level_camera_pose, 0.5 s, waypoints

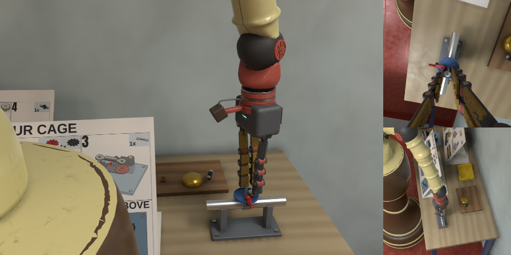R 120 391 613, 0 100 1, -33 0 94, 21. Camera 516, -1 40 92, 100 2 0
R530598403500600501467500594021

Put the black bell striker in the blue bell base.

R520590421500600501433499574021
